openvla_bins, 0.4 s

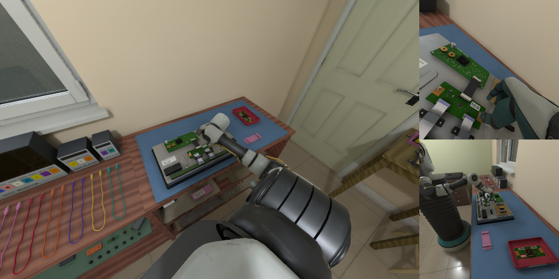R -21 1 827, 0 69 72, -51 -62 59, 16, tips 15 25 125, 15 69 126, 6 43 76, -10 41 66, -21 39 59. Base. Head -46 46. Camera 713, 0 -69 -72

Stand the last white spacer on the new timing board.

128 128 128 128 128 128 255 128 104 126 133 150 126 128 174 160 128 128 128 128 128 128 128 128 128 128 128
